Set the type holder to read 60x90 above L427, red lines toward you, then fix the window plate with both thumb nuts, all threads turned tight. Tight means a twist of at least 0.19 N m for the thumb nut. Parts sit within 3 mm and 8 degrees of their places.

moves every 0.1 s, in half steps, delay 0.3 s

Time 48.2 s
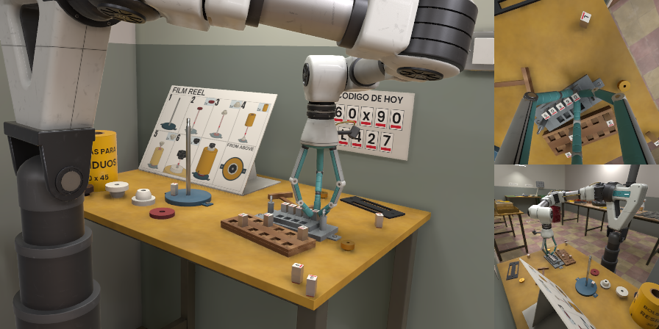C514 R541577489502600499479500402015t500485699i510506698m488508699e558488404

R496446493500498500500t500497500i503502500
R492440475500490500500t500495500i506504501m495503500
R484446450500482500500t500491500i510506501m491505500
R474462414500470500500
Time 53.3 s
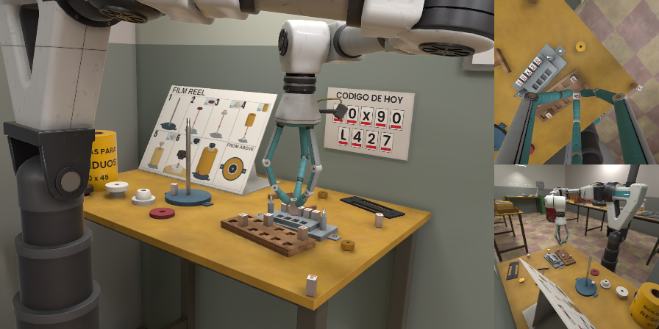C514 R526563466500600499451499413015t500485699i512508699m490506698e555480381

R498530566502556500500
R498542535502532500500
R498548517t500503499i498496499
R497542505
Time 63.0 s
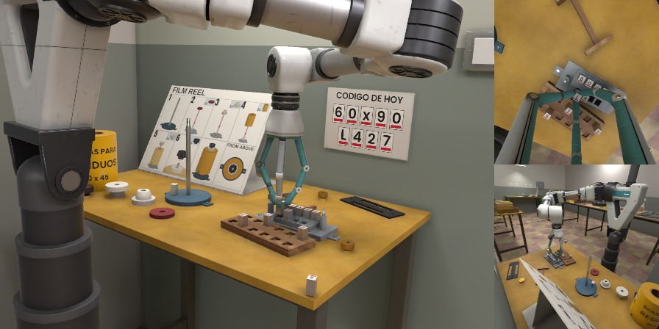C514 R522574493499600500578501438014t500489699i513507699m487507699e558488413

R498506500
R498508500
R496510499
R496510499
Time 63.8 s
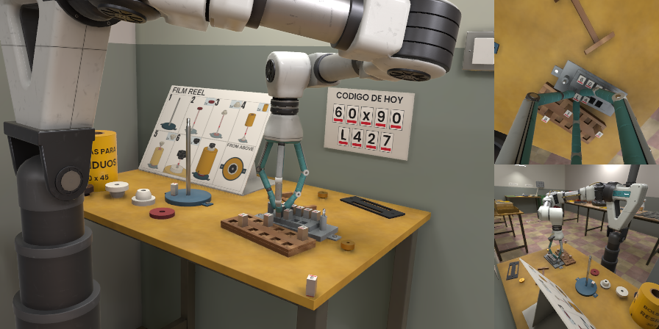C514 R522576493500600500578500437014t500489699i513507699m487507699e557489413

hold
Ri497499499
Rt500496500i500501499m499501499
R498490500t500489501i506504500m494504500
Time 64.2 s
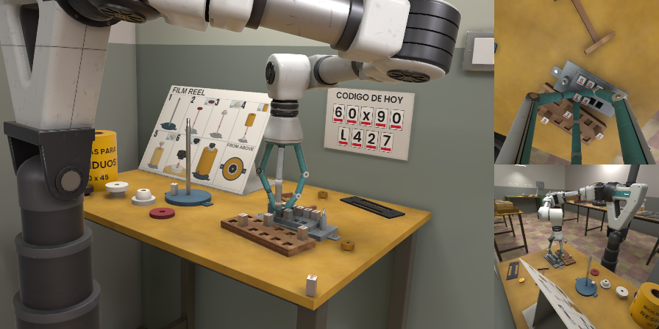C514 R522577493500600500578500437014t500489699i513507699m487507699e557489413

R498480500t500486501i510507501m491506501
R498462499500502500500t500489501m492505501
R498448492500504500500t500495500i505503500
R500442473500516500500
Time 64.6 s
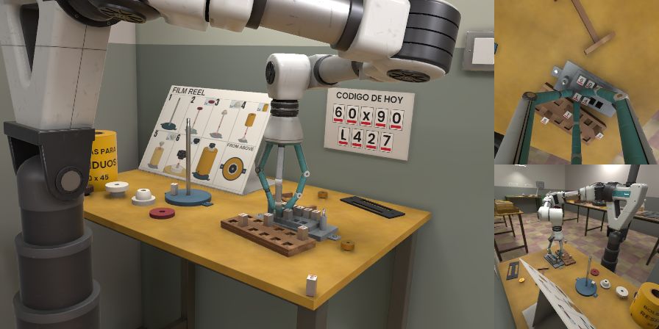C514 R522577493500600500578500437026t500481699i516509699m483509699e557489413

R500446451500532500500
R506460414500556500500
R508476383500576500500e496478375
R511490355498594500500e486480343
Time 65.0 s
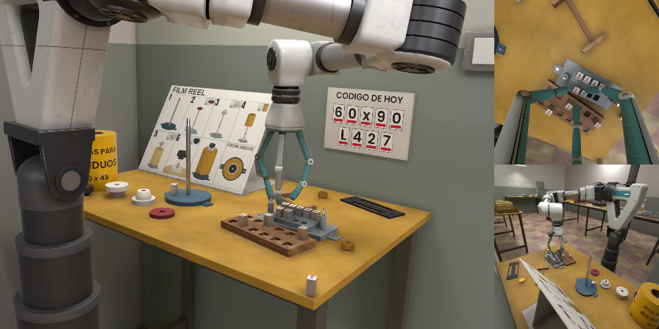C514 R522569491500600500575500433041t500473700i523514699m477513700e558486412

R512496338498606500500e471476324
R511498328498614500500e451474312
R513498326498616500500e433466302
R513496326498616500500
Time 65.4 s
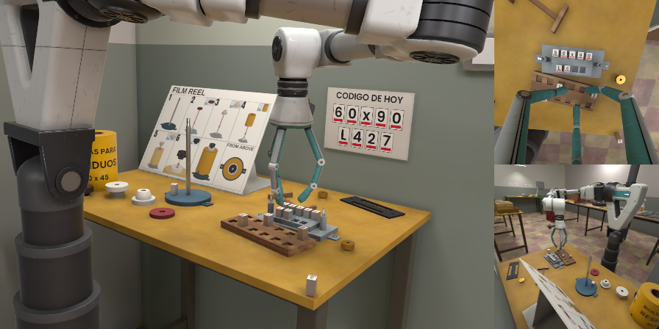C514 R524565472500600500540500408041t500473700i523514699m477513700e558483394

R513496328498614500500
R510498341498606500500
R508500358500594500500
R506512389498574500500
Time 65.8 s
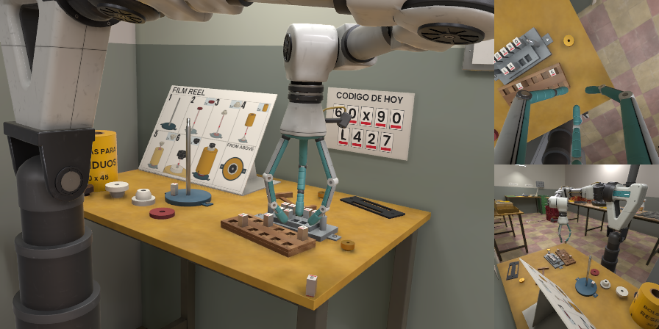C514 R527565443500600500476500403041t500473700i523514699m477513700e549478363

R505522420498554500500e426476428
R501538454498532500500e462492464
R501544479e486502487
R500540492e503500503
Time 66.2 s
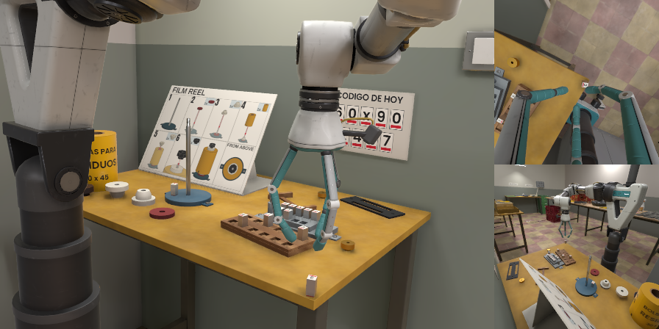C514 R529566421500600500432500427041t500473700i523514699m477513700e531469338

R500530498e505500505
R498516500
hold
hold
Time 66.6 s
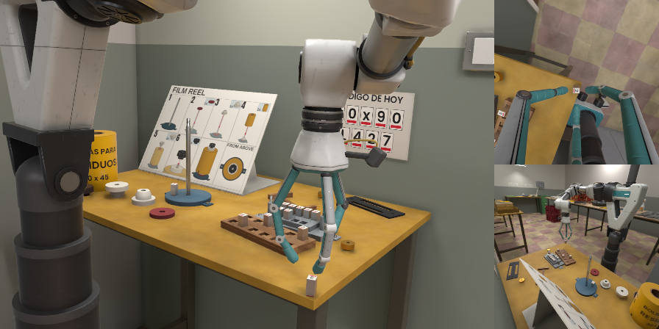C514 R529573417499600500425499434041t500473700i523514699m477513700e527468334

hold
R498508500500500498500t500503500i498499500m503499500
R498518500t500509500i493496500m508496500
R498524500t500512500i490494500m511494500
R496524501t500511500i490494500m509494500
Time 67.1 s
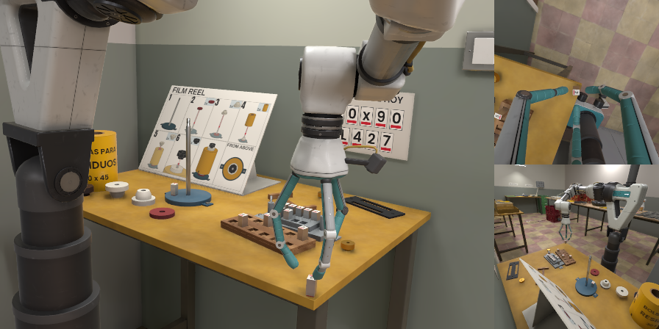C514 R529575417499600500425499434041t500473700i523514699m477513700e528469335

R496518501t500504499i496498499m504497499
R498512500t500502500i499499500m502499500
Rt500504499i496497499m504498499
R498502500i496496499
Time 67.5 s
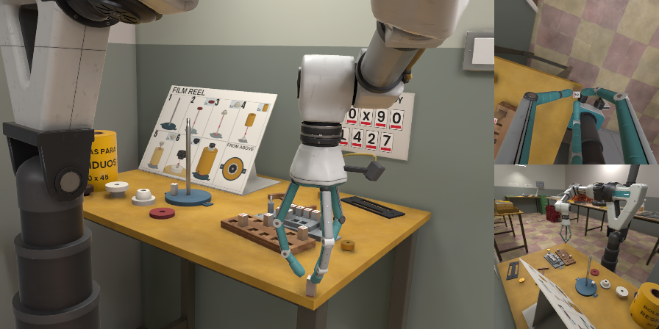C514 R529578417500600499425500434017t500486700i514508700m487507700e529469336

hold
hold
R496492501
R496484501
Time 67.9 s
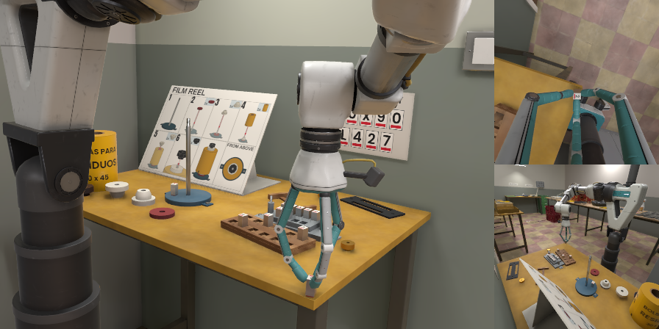C514 R530580417500600499425500434014t500487700i513509700m490505699e530470337

R496466501
R498448500
R497432505500494500500
R497426511500486500500
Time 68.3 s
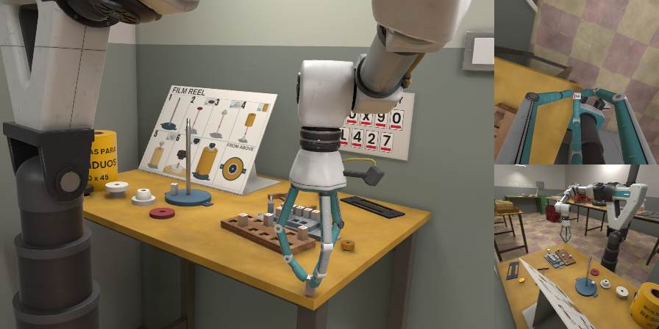C514 R529579417500600499425500434014t500487700i513509700m490505699e530469337

R497432528500468500500
R499446546500446500500
R499464570502420500500i497495499m501500500
R499480589502398500500
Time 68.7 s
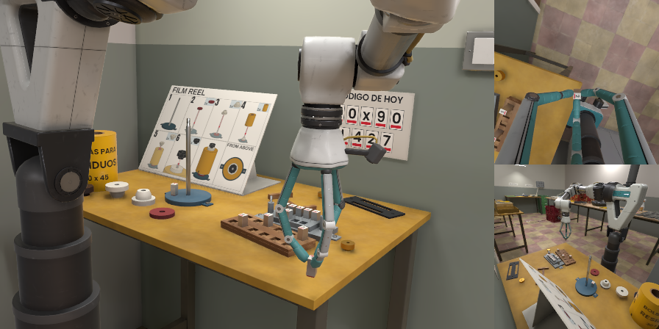C514 R529570418500600500426500432014t500487700i513509700m490505699e527468334

R499490603502382500500
R498496610502372500500
R497498612502368500500e572532606
R497498614502366500500
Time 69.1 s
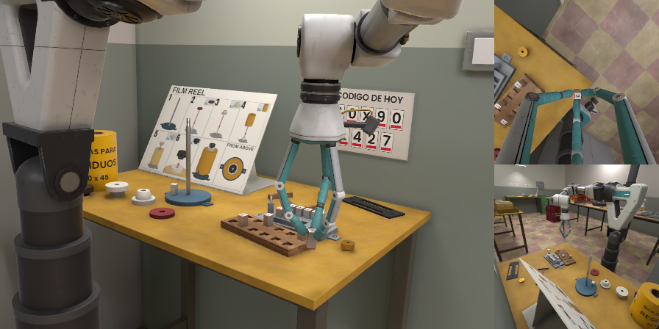C514 R530563427500600500458501409014t500487700i513508700m491506699e534470341

R499496614502366500500
R499496614504366499500
R499496612504366499500
R497496612504366499500
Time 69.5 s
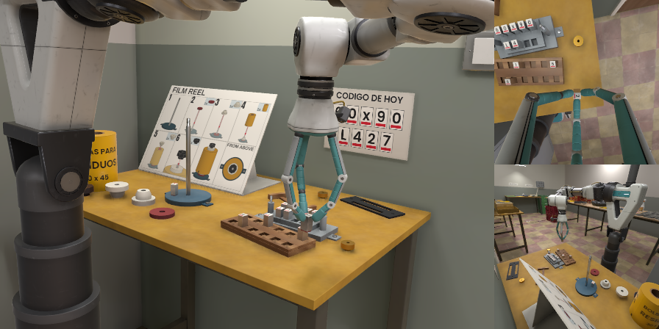C514 R530563445499600501529501404014t500487700i514508700m491506699e547476359

R497498612503368497500e530512606
R498498610505370497500e523508601
R500502599505382497500e516504591
R498506585503400497500
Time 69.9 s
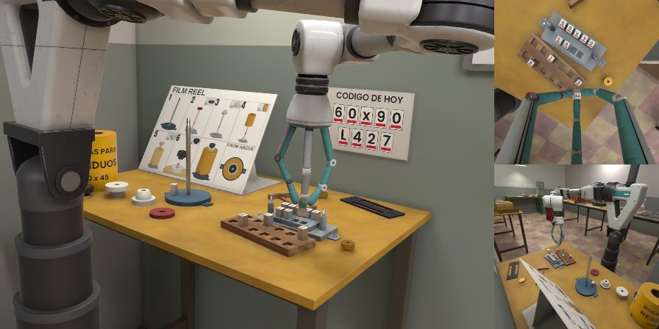C514 R530563464498600502587502450014t500487700i514508700m491506699e555480378

R499518562504424499500
R498530542502448500500
R497542521502470500500
R496546509
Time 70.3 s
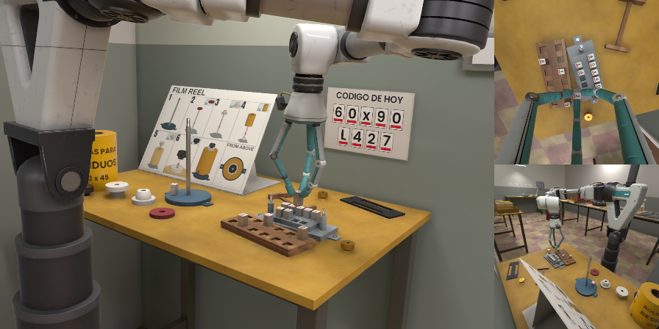C514 R530563481498600502599502515014t500487700i514508700m491506699e558482395

R497540503
R496528501
R498514500
hold
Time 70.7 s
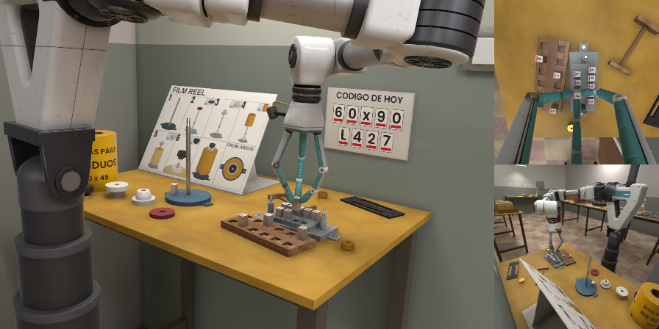C514 R530570486497600503593501538014t500487700i514508700m491506699e558484400

hold
hold
R496498499501504498500
R496498499501508498500
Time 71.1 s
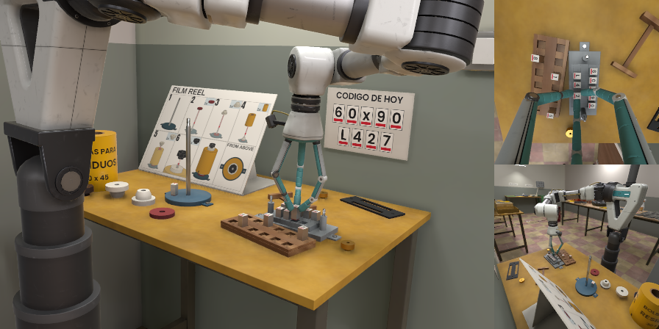C514 R530573486498600503592501538014t500487700i514508700m491506699e558486401

R496500499501508498500
R498502500
R498506500
R498508500
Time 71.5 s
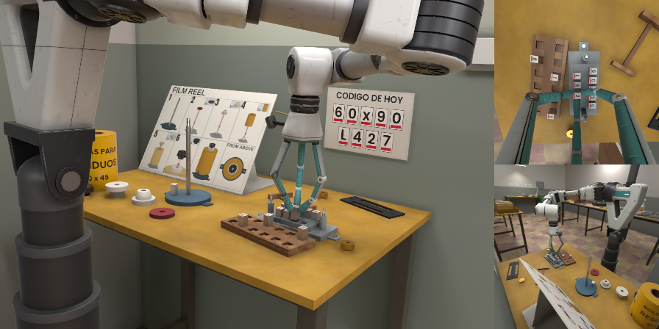C514 R530574486498600504593500536014t500487700i514508700m491506699e558486400

R496510499
R496510499i495496498
R498510499
R498506500
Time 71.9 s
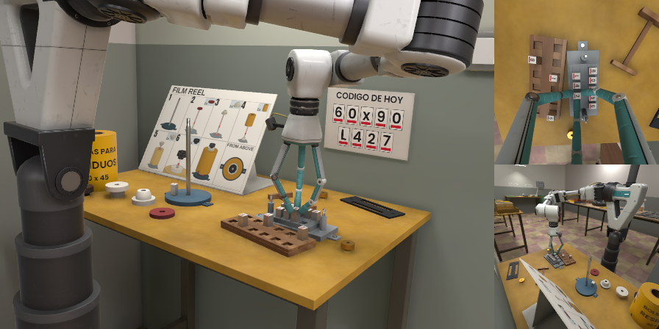C514 R530575486499600504594500535014t500487700i514508700m491506699e558487400

hold
hold
hold
Rt500502499i497497498
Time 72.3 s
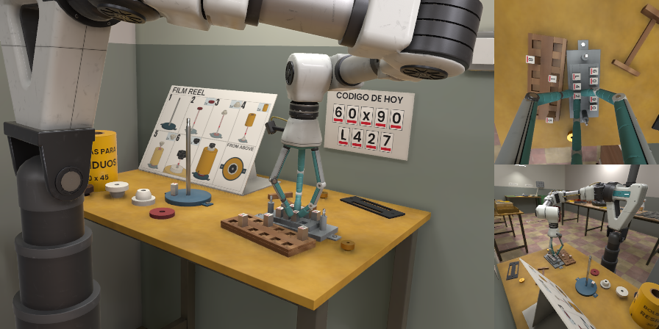C514 R530577486499600504594500535014t500487700i513508700m491506699e558487401

Rt500501500i499499500m500499500
R498490499t500499500i501500500m499500500
R496480499t500499500i501501500m499501500
R494462500500502500500t500498500i502501500m498502500
R488448503t500497500i502501500m497502500
R469444508500504498500t500495500i505502500m493504500
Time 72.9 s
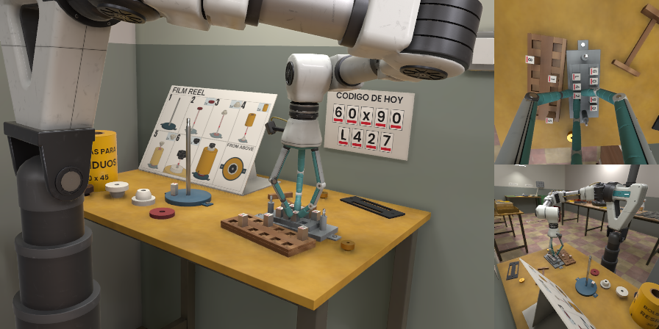C514 R530577486499600504594500535015t500486700i514509700m490506699e558487401

R446448513500508498500t500490500i509504500m490506500
R408464521497514497500t500491500m490505500
R377478528497520497500i504502500m494503500e499502589
R350490535497522497500
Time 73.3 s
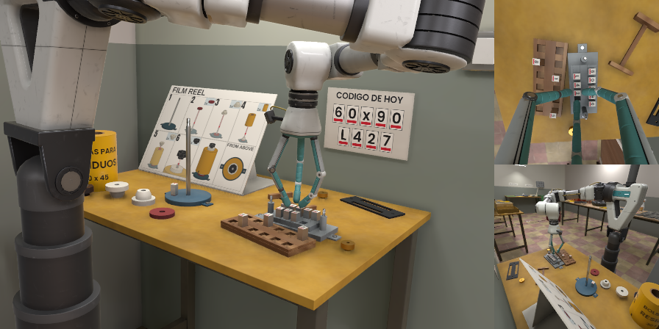C514 R529570486499600504594500534023t500482700i517510700m486508699e558485401

R336496538497526495500
R329498542499526494500
R327498543499528494500
R326498545499528494500
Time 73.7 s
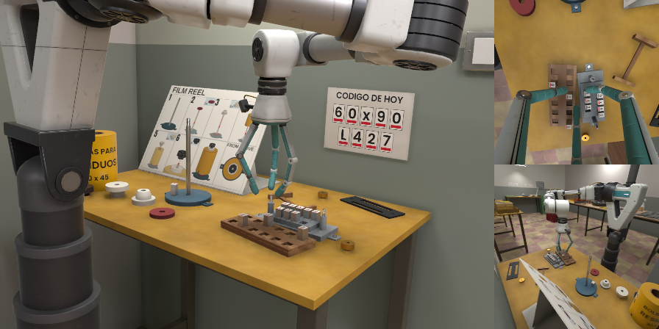C514 R512566490501600503597498525042t500473700i524514700m477514699e558485414

R326498547499528496500
R328498553499528496500
R331498558501528496500
R333498566500528494500
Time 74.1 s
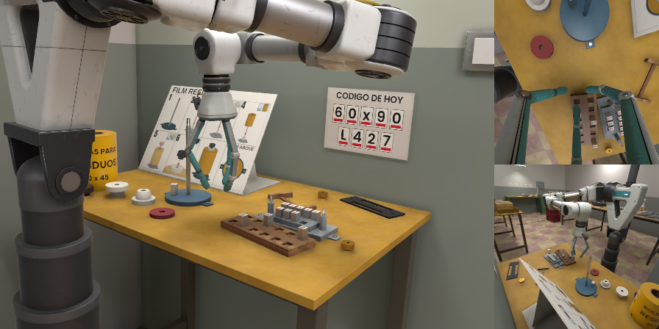C514 R485566498505600501599495510042t500473700i524514700m477514699e550490443

R341498574500526494500
R365498595500526494500
R402498613501526496500
R477498615503526495500
